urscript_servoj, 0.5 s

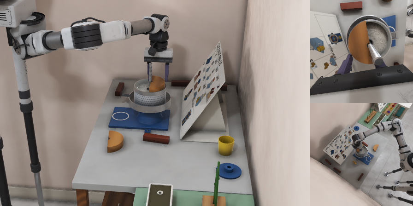R joints 40 109 -94 104 -75 87 149, 723 90 183, 1 -10 -100, -100 -7 0, 55. Torso joints 649. Base. Camera 945 -1577 961, -12 88 -47, 99 15 2
servoj([0.6895, 1.9082, -1.6402, 1.8134, -1.3132, 1.5099, 2.5964])
rq_move(128)
set_torso([0.649])
set_base([0.000, 0.000, 0.0000])

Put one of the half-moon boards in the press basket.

servoj([0.6836, 1.8984, -1.6556, 1.8137, -1.3257, 1.4995, 2.6004])
rq_move(100)
set_base([0.000, 0.000, -0.0002])
